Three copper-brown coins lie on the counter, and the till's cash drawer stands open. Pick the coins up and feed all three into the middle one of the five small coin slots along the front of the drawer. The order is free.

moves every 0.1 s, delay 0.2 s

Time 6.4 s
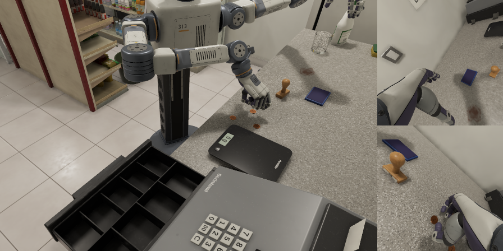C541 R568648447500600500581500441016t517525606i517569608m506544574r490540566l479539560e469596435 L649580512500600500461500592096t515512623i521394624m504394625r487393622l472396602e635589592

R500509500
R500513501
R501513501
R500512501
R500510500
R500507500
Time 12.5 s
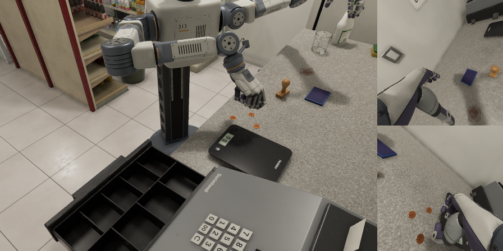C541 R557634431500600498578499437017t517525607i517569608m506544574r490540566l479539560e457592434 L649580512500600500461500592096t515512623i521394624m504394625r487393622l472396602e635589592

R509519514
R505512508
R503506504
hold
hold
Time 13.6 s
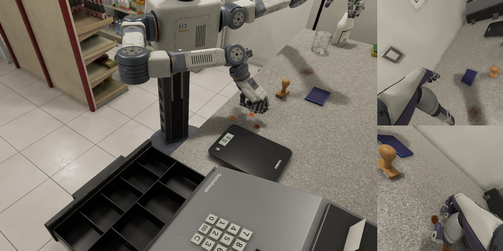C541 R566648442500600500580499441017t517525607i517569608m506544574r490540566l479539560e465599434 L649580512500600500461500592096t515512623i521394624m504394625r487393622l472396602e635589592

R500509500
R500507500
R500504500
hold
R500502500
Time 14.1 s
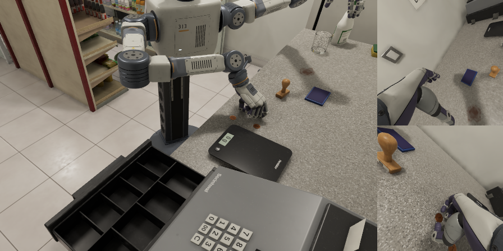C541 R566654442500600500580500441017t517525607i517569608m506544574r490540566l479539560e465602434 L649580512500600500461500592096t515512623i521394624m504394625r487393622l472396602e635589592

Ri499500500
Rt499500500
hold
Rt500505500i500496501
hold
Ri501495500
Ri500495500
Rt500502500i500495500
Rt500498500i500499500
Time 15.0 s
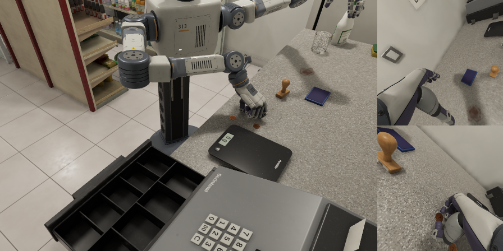C541 R566654442501600500580499440010t517529606i518565607m506544574r490540566l479539560e465602434 L649580512500600500461500592096t515512623i521394624m504394625r487393622l472396602e635589592

Rt500501499i500498499m500500498r500500498l500501498
Rt500502498i500497498m500500497r500500497l501500497
R500500500t501504499i501496499m500500497r500500497l501500497
R500496500m500500497r500500497l501500497
R500491500t500503499m500500497r500500497
R500487501m500500497r500500497l500500498
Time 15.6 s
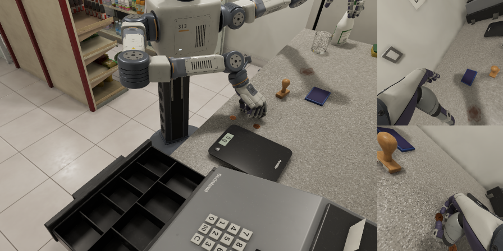C541 R566654442501600500580499441010t517529606i518564607m506544571r490540563l479539557e465602434 L649580512500600500461500592096t515512623i521394624m504394625r487393622l472396602e635589592

R500484500m500500497r500500497l500501498
R500484500
R500487500m500500497r500501498l500501498
R500493500
hold
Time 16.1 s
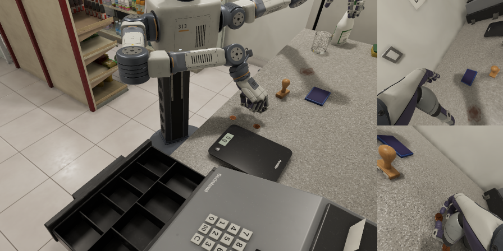C541 R566648442500600500580499440010t518529607i518563608m506544567r490540559l479540554e465598434 L649580512500600500461500592096t515512623i521394624m504394625r487393622l472396602e635589592

Rm500501499r500502499l500501500
hold
R499499499
R496492494
R491483488
R486476481500501500500
R481472475500502501500
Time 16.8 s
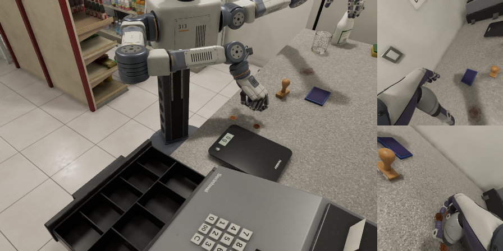C541 R566646442500600500580500441010t518529607i518563608m506545564r490542557l478541552e464597434 L649580512500600500461500592096t515512623i521394624m504394625r487393622l472396602e635589592

R477471468499504501500
R473473463498505500500
R470477460497507500500
R468482457496508500500
R468488456496508500500
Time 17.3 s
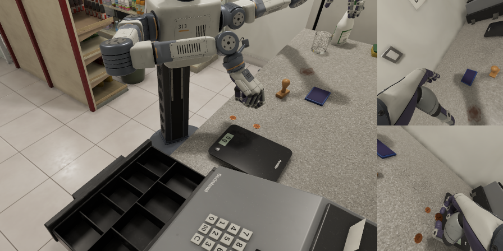C541 R555632428500600498577499437010t518529607i518563608m506545564r490543557l478541552e453591434 L649580512500600500461500592096t515512623i521394624m504394625r487393622l472396602e635589592

R468493456496508501500
R467496455496509501500
R466498455496510501500
R465499456496510500500
R464499458496510500500
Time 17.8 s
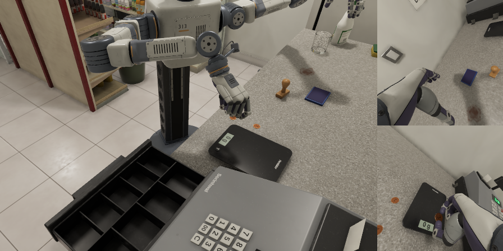C541 R539626405499600492568495427010t518529607i518563608m506545564r490543557l478541552e440590435 L649580512500600500461500592096t515512623i521394624m504394625r487393622l472396602e635589592

R462499459496510500500e480500505
R461498460495510500500
R460498462495510500500
R459498463496510500500
R457499463496510501500
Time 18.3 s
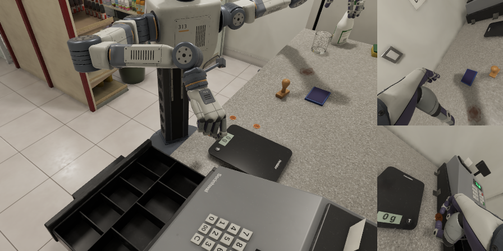C541 R520625383497599486554490416010t518529607i518563608m506545564r490543557l478541552e430591437 L649580512500600500461500592096t515512623i521394624m504394625r487393622l472396602e635589592

R456499465496509501500
R455499466496508501500
R456499468497508500500
R454498468497507500500
R454499468497506500500
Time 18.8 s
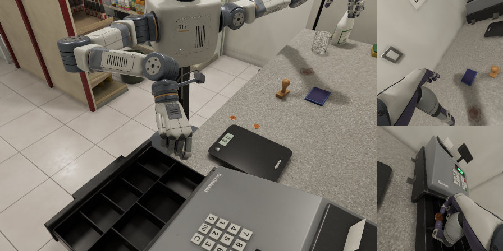C541 R498624365493598480540484410010t518529607i518563608m506545564r490543557l478541552e421593440 L649580512500600500461500592096t515512623i521394624m504394625r487393622l472396602e635589592

R453502468498504500500
R456507470498503500500
R463517474
R472526480
R483530488e496508501
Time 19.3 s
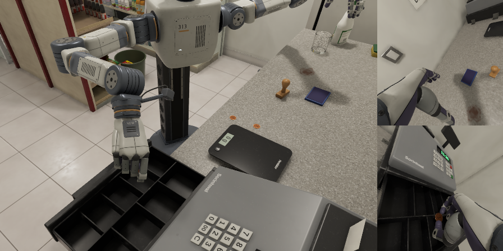C541 R474625349491597477531481407010t518529607i518563608m506545564r490543557l478541552e415596443 L649580512500600500461500592096t515512623i521394624m504394625r487393622l472396602e635589592

R491526493
R497520497
R498513499
R499506500
R500502500
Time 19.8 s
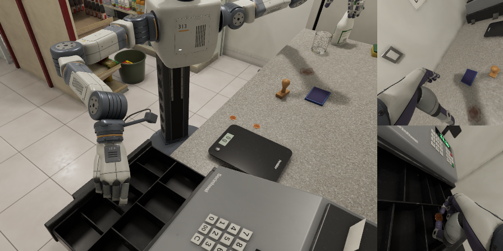C541 R466637342491597476531480407010t518529607i518563608m506545564r490543557l478541552e413600443 L649580512500600500461500592096t515512623i521394624m504394625r487393622l472396602e635589592

hold
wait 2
Rt500502499
Rt500501500i500499500
Rt500499500i500501500
Rt500496501i500504500
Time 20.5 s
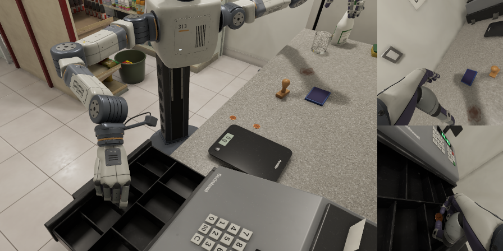C541 R466639342491597476531480407010t518529607i518563608m506545564r490543557l478541552e413601443 L649580512500600500461500592096t515512623i521394624m504394625r487393622l472396602e635589592

Rt499495500i499506500
Rm500499505r500499502l501498503
Rm500500506r500497504l500499503
Rt500500499m500500506r500498506
R500499500m500500505l500500502
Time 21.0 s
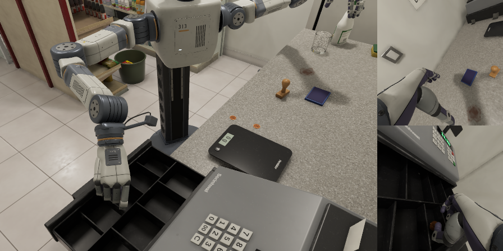C541 R466639342491597476531480407016t517525607i518568608m506545564r490542557l478541552e413600443 L649580512500600500461500592096t515512623i521394624m504394625r487393622l472396602e635589592

R501491501m500499504r500501503
R503481503r500500502l500500502
R507471508r500500502
R512468515501498500500m500500501l500500502
R522471526502496500500
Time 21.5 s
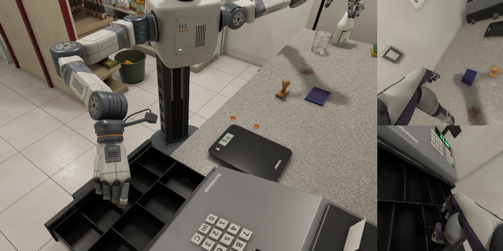C541 R466636343491597476530480407017t517525606i517569608m506543573r490540564l478540557e413599443 L649580512500600500461500592096t515512623i521394624m504394625r487393622l472396602e635589592

R530480535503494500500l501499502
R536491541504492500500
R537498543504491500500
R538502543504490500500
R537503542505490500500
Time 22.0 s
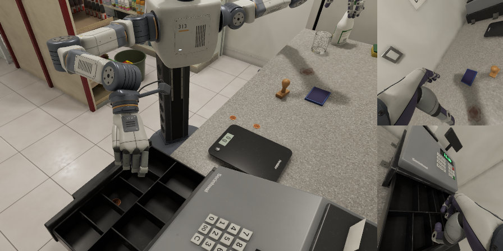C541 R478624357493597479538483409017t517525606i517569608m506543574r490540566l479539560e412595444 L649580512500600500461500592096t515512623i521394624m504394625r487393622l472396602e635589592

R538502543505489500500
R538502544505488499500e505495498
R538502543505488499500
R537503542506488500500
R538503543506488500500
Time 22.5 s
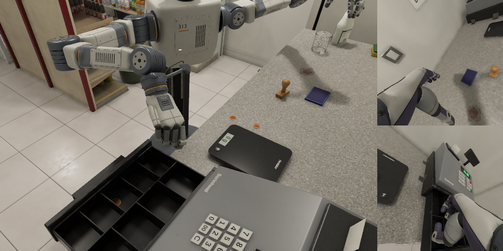C541 R497625379496599485554489417017t517525606i517569608m506543574r490540566l479539560e413594444 L649580512500600500461500592096t515512623i521394624m504394625r487393622l472396602e635589592

R538503543505488500500
R537502543505489499500
R537502543505490499500
R537505543505490500500e522495492
R538509543504491500500
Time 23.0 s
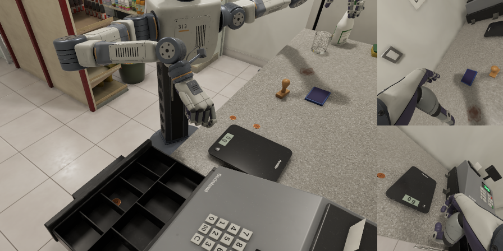C541 R515626399499600492569495427017t517525606i517569608m506543574r490540566l479539560e420592441 L649580512500600500461500592096t515512623i521394624m504394625r487393622l472396602e635589592

R536513541503492500500
R536518541503493499500
R533525538
R530529534
R524529528
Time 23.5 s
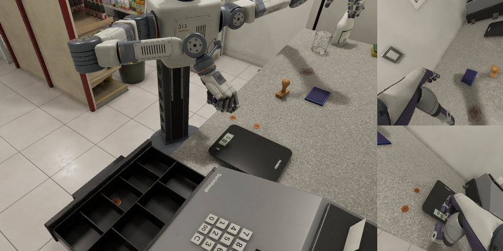C541 R535631423500600499580500440017t517525606i517569608m506543574r490540566l479539560e433592436 L649580512500600500461500592096t515512623i521394624m504394625r487393622l472396602e635589592

R519527522
R513522515
R508516510
R504508504
hold
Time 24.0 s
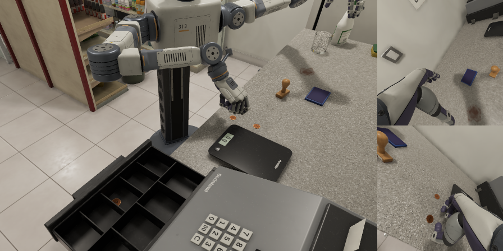C541 R547644435500600500580500441017t517525606i517569608m506543574r490540566l479539560e445597434 L649580512500600500461500592096t515512623i521394624m504394625r487393622l472396602e635589592

R500500500
hold
hold
R500504500
R500509500
R499513500
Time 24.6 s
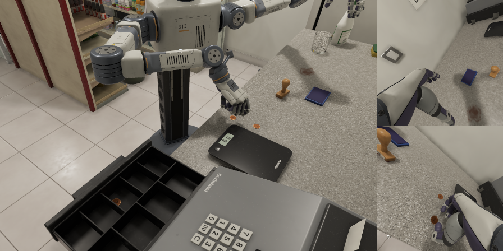C541 R548647437500600500580500441017t517525606i517569608m506543574r490540566l479539560e446598433 L649580512500600500461500592096t515512623i521394624m504394625r487393622l472396602e635589592

R500513500
R500512500
R500510500
R500507500
R500504499
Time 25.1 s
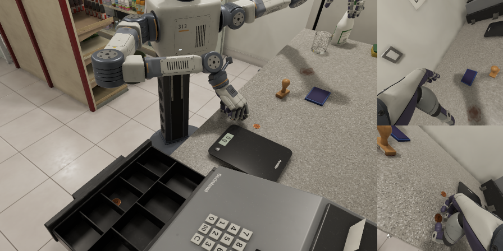C541 R548653437500600500580500441017t517525606i517569608m506543574r490540566l479539560e446601433 L649580512500600500461500592096t515512623i521394624m504394625r487393622l472396602e635589592

hold
hold
Rt500505500i500495500
hold
hold
Ri501496500
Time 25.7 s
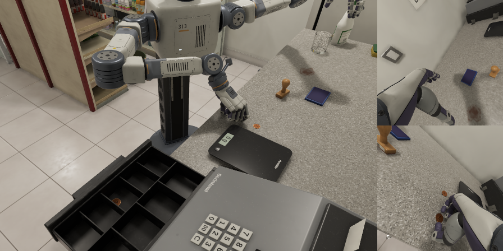C541 R548654437501600500580499441013t517527606i517566607m506543574r490540566l479539560e446602433 L649580512500600500461500592096t515512623i521394624m504394625r487393622l472396602e635589592

Ri500496501
Rt500498500i500499500
Rt500501499i500498499m500500498r500500499l500500498
R499502501t500502499m500500497r500500497
R499500501t501504499i501496499m500500497l501500497
R500496500m500500497r500500497
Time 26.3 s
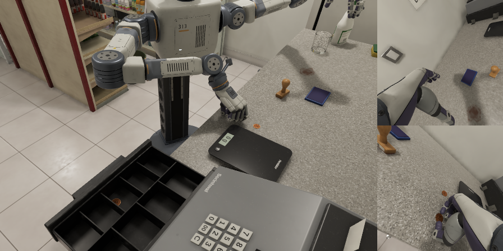C541 R548654437501600500580499441010t517528606i518563607m506543574r490540565l479539559e446602433 L649580512500600500461500592096t515512623i521394624m504394625r487393622l472396602e635589592

R500491500m500500497r500500497l501500498
R500487500t500502499m500500497l500500498e501488501
R500484500t499501499i500497499m500500497r499501498l500500498e501487501
R500483500l500501499
R500486500
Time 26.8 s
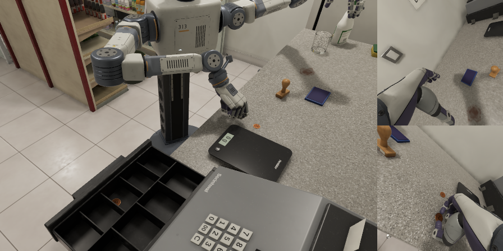C541 R548651437500600500580500441010t518529607i518563608m507543568r491540561l479539555e446600433 L649580512500600500461500592096t515512623i521394624m504394625r487393622l472396602e635589592

Rt500501499m500500501
hold
hold
R496491493
R492482486
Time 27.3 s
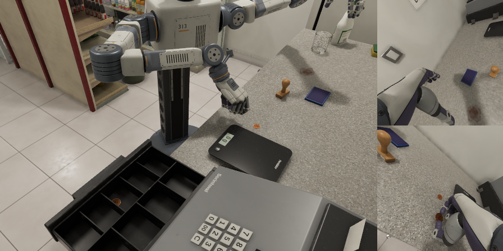C541 R548646437500600500580500441010t517529607i518563608m507543568r490541560l479540554e446597433 L649580512500600500461500592096t515512623i521394624m504394625r487393622l472396602e635589592

R487474477500501500500
R484471472499503501500
R479469463498505500500
R476472457497507500500
R474477452496509500500
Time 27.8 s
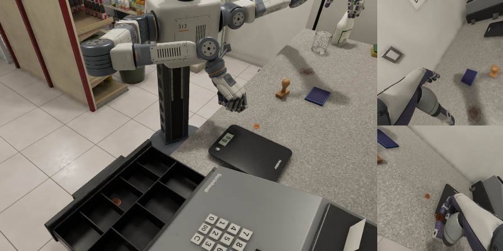C541 R543637429500600499579500439010t517529607i518563608m507543568r490541560l479540554e441593435 L649580512500600500461500592096t515512623i521394624m504394625r487393622l472396602e635589592

R473483451496510501500
R473489449496510501500
R472494448495511500500
R470497449495512500500
R468498450495512500500
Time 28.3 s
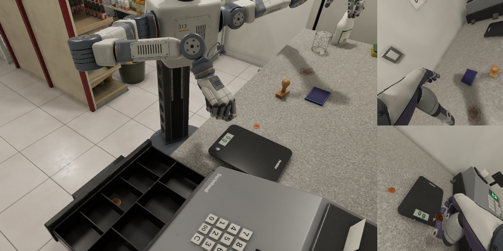C541 R530626405499600494569496428010t517529607i518563608m507543568r490541560l479540554e432590437 L649580512500600500461500592096t515512623i521394624m504394625r487393622l472396602e635589592

R465498451495512501500
R463499454495511501500
R460498456494511501500e486500505
R458498458494511500500e486501505
R455498461495511500500e485501506
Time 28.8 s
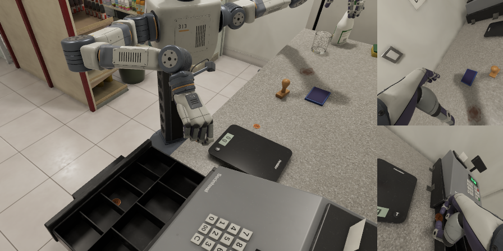C541 R511625377496599485552490415010t517529607i518563608m507543568r490541560l479540554e426592439 L649580512500600500461500592096t515512623i521394624m504394625r487393622l472396602e635589592

R453499463496511500500
R452498465496510500500
R452499467496508500500
R451502467497506501500
R452506467498505500500
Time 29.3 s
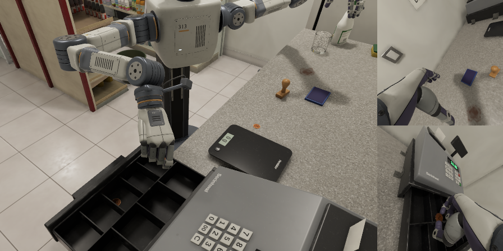C541 R488624358492597479535483408010t517529607i518563608m507543568r490541560l479540554e418593441 L649580512500600500461500592096t515512623i521394624m504394625r487393622l472396602e635589592

R460517472
R469527479499501500500
R482532487t499501499i501496498
R492529493i501497498
R497521497
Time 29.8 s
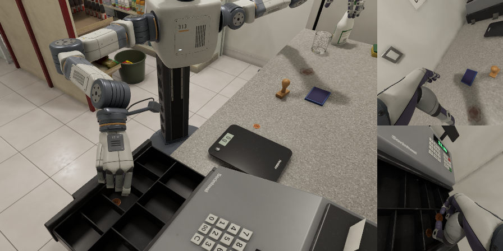C541 R467632344491597477530481407010t517529607i518563608m507543568r490541560l479540554e414597443 L649580512500600500461500592096t515512623i521394624m504394625r487393622l472396602e635589592

R499513498r500500501
R499507499
hold
hold
hold
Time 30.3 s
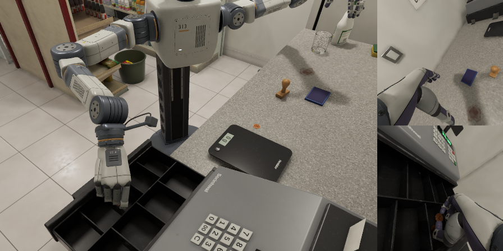C541 R466640342491597477530480407010t517529607i518563607m507543568r490541561l479540555e413601443 L649580512500600500461500592096t515512623i521394624m504394625r487393622l472396602e635589592

Rt500500499i500498500
Rt500500501i500499500
Rt500498500i500502500
Rt500496500i500505500
Rm500500501r500500501l500500501
Ri499504500m500500504r500500502l500499502
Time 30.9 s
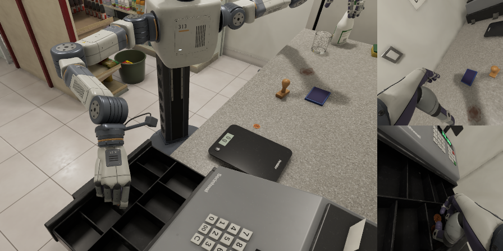C541 R466640342491597477530480407011t517528607i518564608m507543568r490541561l479540555e413601443 L649580512500600500461500592096t515512623i521394624m504394625r487393622l472396602e635589592

Rm500500505r500499504l500499504
Rr500499503
R501495501m500500502r500500502
R502486502m500500501r500500502l500500501
R506475505
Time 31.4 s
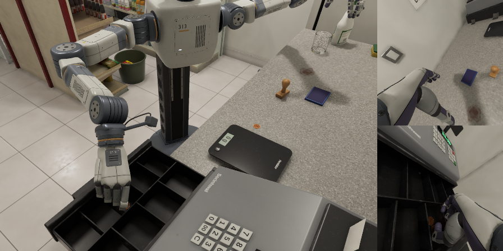C541 R466640342491597477530480407017t517525607i517569608m506543573r490540564l478539558e413601443 L649580512500600500461500592096t515512623i521394624m504394625r487393622l472396602e635589592

R511467509500499500500m500500501r500500501
R521466517501497500500
R532474526502495500500
R542485534503493500500e504489499
R546495537504492500500e506491498
